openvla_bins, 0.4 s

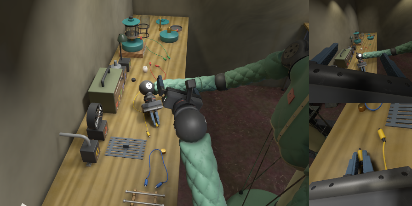R 10 112 1436, 26 95 -15, -94 22 -25, 12. L 72 -62 848, -11 -59 80, 93 23 29, 110. Base. Camera 1037, 0 -76 -65

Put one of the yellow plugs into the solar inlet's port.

128 114 115 128 128 128 1 128 128 128 128 128 128 255 128 128 128
